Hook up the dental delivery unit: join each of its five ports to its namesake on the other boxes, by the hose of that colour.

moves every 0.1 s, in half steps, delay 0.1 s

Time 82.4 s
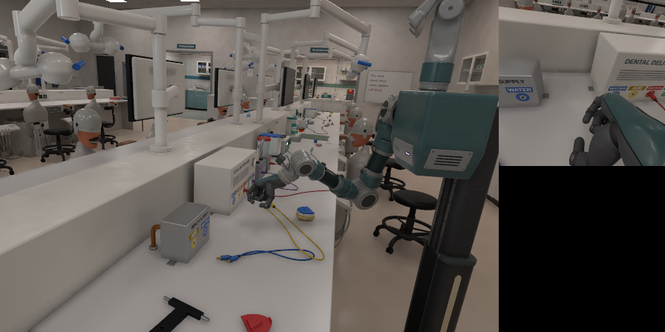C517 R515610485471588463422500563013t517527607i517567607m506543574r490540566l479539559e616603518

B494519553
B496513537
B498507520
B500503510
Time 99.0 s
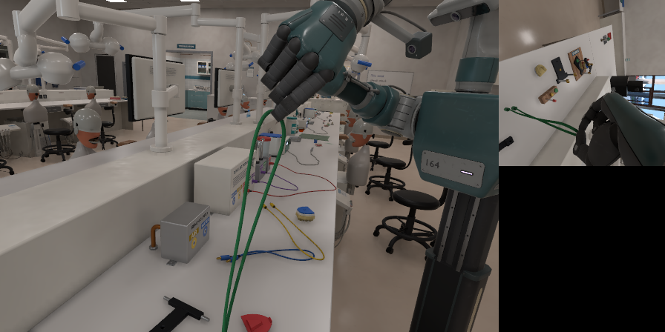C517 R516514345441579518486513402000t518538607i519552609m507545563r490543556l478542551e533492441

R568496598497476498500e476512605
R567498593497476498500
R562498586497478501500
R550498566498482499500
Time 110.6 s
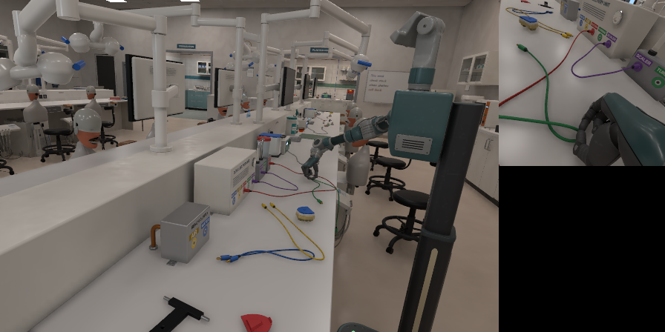C517 R598633653517594470413500451000t518538607i519552609m507545563r490543556l478542551e660553629

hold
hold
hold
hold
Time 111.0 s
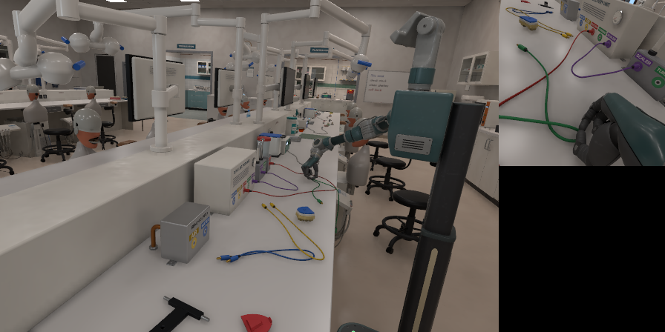C517 R598633653517594470413500451000t518538607i519552609m507545563r490543556l478542551e660553629

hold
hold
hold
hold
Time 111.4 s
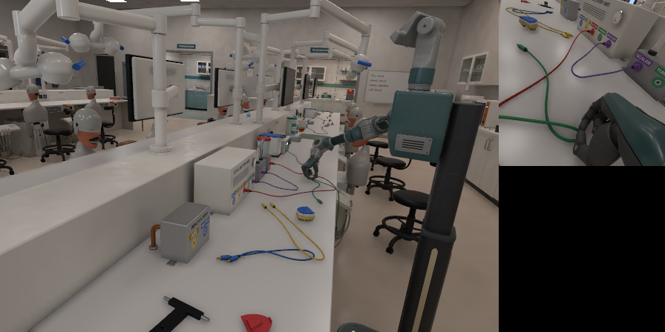C517 R598633653517594470413500451000t518538607i519552609m507545563r490543556l478542551e660553629

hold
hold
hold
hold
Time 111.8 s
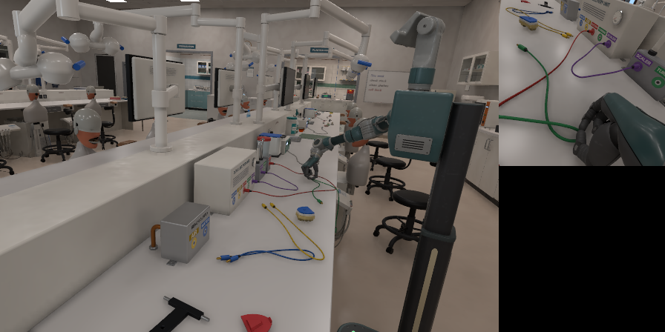C517 R598633653517594470413500451000t518538607i519552609m507545563r490543556l478542551e660553629

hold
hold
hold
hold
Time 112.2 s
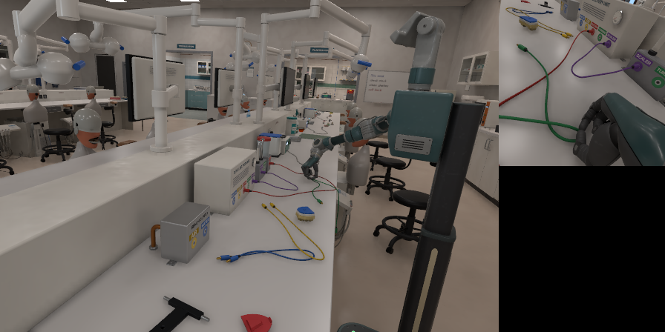C517 R598633653517594470413500451000t518538607i519552609m507545563r490543556l478542551e660553629

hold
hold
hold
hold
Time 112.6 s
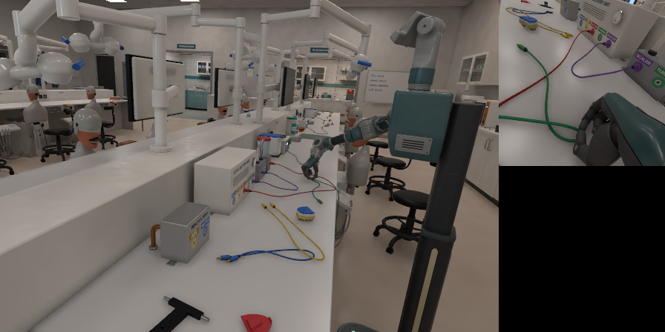C517 R598633653517594470413500451000t518538607i519552609m507545563r490543556l478542551e660553629

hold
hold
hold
R495484487503498502500
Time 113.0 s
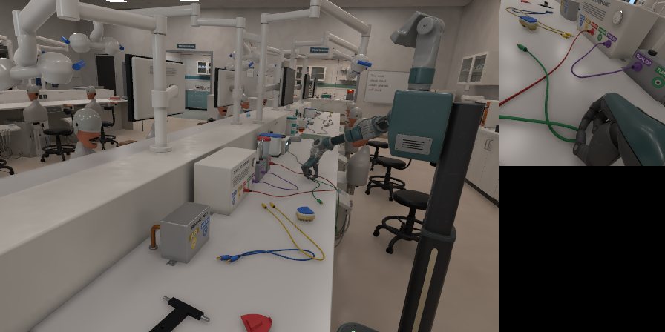C517 R598633653517594470413500451000t518538607i519552609m507545563r490543556l478542551e660553629

R488468475507498505500
R477442455512494508500e550458515
R469424440515492510500e555446516
R462410428518490512500
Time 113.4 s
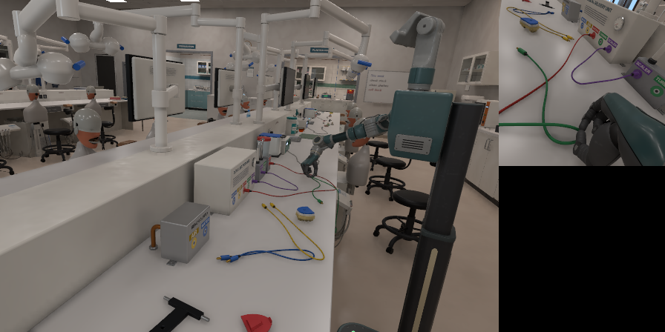C517 R594626647514596476414500449000t518538607i519552609m507545563r490543556l478542551e669546632

R460404424518490512500
R457402424519490515500
R457402424518490517500
R460404424518490517500
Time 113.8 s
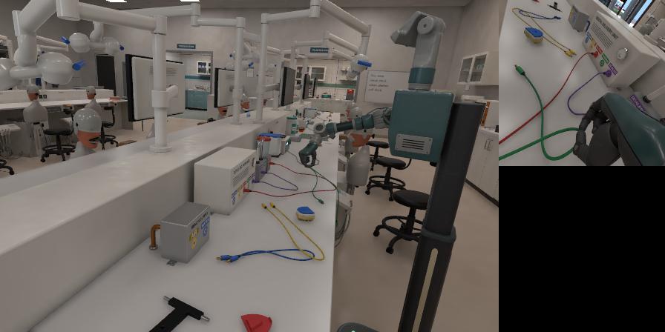C517 R585607634506599490418499443000t518538607i519552609m507545563r490543556l478542551e677537634

R460402424517490514500
R459404426517490514500e497470505
R459404426516490516500
R462410425518490517500
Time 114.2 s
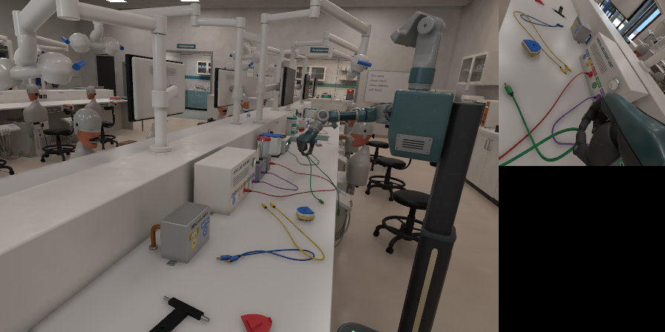C517 R577587619495600503422498437000t518538607i519552609m507545563r490543556l478542551e676531635

R464414425519490518500
R469422425518488520500
R473430426517488521500
R477436428519488522500
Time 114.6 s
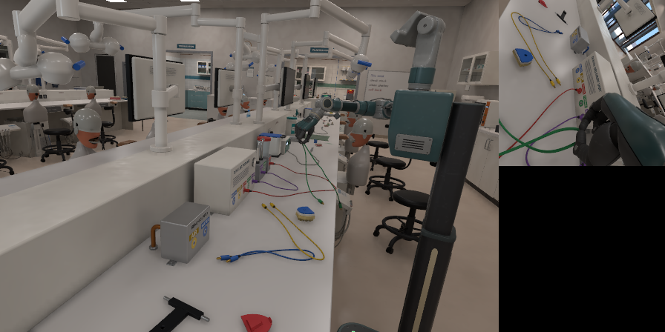C517 R568569604480597516428497430000t518538607i519552609m507545563r490543556l478542551e672528635

R478436426520488524500
R478436426519488522500e472480502
R479438428519488522500
R478438429517488524500
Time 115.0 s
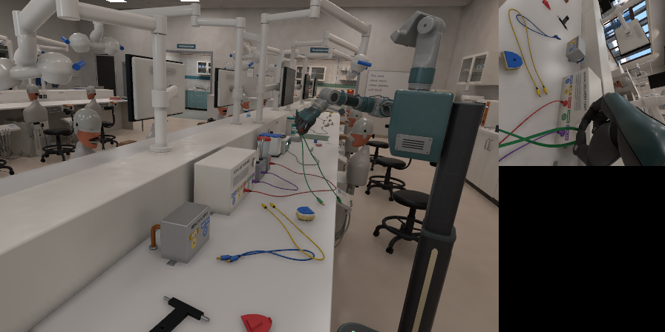C517 R563557591465590525434495425000t518538607i519552609m507545563r490543556l478542551e665524635

R480442430516490523500
R481446436514490519500
R485450441511490515500
R489458449507492507500
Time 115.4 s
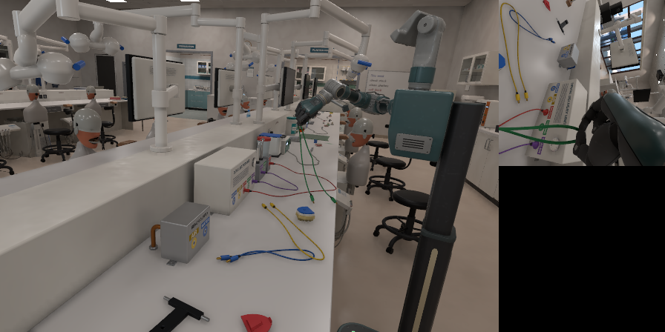C517 R559545579450581532441495420000t518538607i519552609m507545563r490543556l478542551e655521635

R493464457506494502500
R497466462504494498500
R498468464
R501468467503496499500e477472491
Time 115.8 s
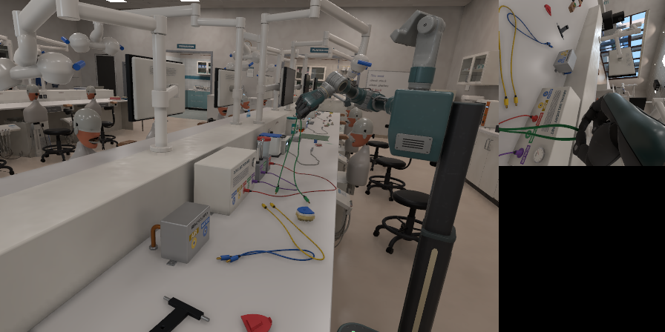C517 R557537570447579532445497417000t518538607i519552609m507545563r490543556l478542551e648517633

R506470470503496499500
R511468474503496499500
R514468476
R514468476501498498500
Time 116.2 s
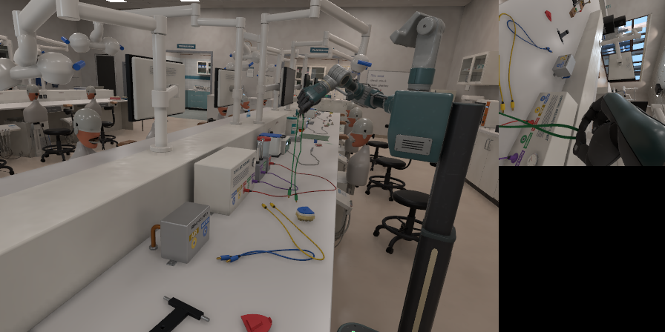C517 R558531565447578532447498415000t518538607i519552609m507545563r490543556l478542551e645512632

R513470477501498498500
R513470477501498498500
R512472479501498498500
R510478482
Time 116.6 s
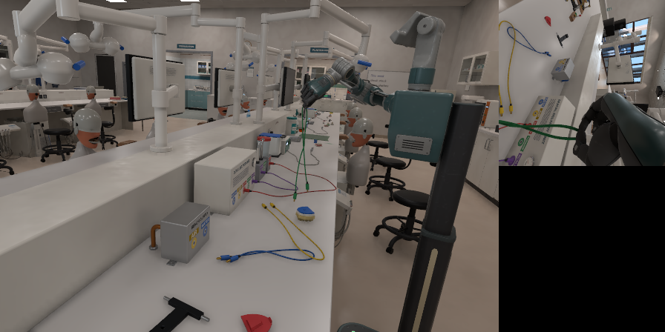C517 R561525561447579532448500415000t518538607i519552609m507545563r490543556l478542551e642508631

R506486487
R506494492502498501500
hold
hold
